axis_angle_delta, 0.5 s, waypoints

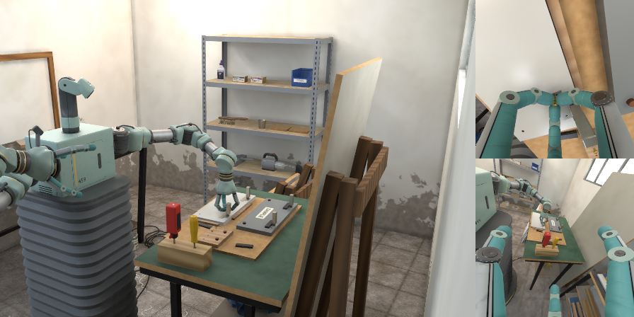R 375 -300 462, 19 94 -29, 95 -25 -17, 142, tips 0 -82 147, 71 41 147, -71 41 147. L 432 466 44, 0 0 -100, 98 19 0, 6, tips 0 11 132, 10 -5 132, -10 -6 132. Base. Camera 1343 -1160 859, -44 85 -29, 88 47 1

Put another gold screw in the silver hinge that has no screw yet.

right position: 0.0 -0.1 0.0; rotation: -0.83 -0.56 -0.04 0.1
left position: 0.3 -0.1 0.0; rotation: 0.76 -0.47 0.46 0.1; gripper: 0.4; thumb: 0.0 -0.1 -0.1; index: -0.1 0.1 -0.1; middle: 0.1 0.1 0.0
base: 0.0 0.0 0.0
